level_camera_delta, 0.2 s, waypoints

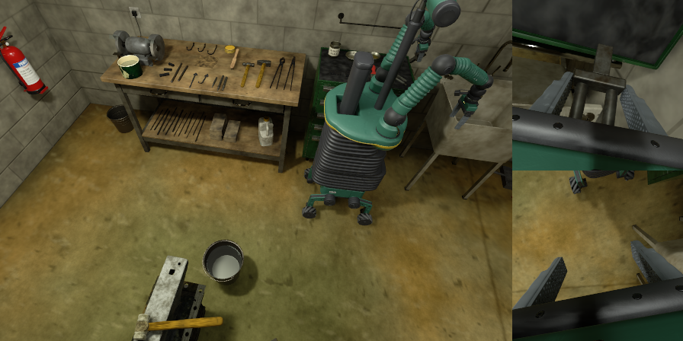R 1147 1107 1227, 0 100 0, 14 0 99, 92. L 1154 1085 1878, 28 91 29, 4 -31 95, 68. Base. Camera 1467, 1 79 61, 100 -1 0

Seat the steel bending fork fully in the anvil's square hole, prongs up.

R500500500500500500500 L511492497495488485490 B500500500
